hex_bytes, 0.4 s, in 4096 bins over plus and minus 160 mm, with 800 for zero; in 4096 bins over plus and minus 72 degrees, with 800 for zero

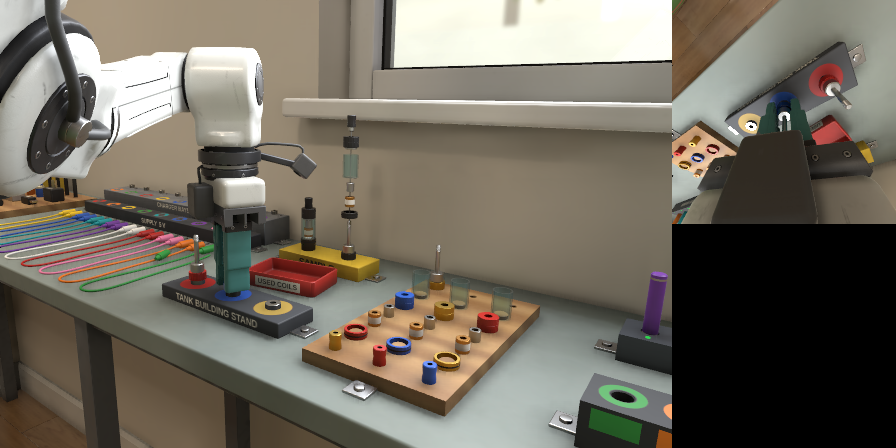R -120 206 596, 0 100 0, -50 0 86, 20. Base. Camera 246, 0 23 97, 100 -2 0

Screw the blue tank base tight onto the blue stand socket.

8057FB8037FC7F8D37E34800800800
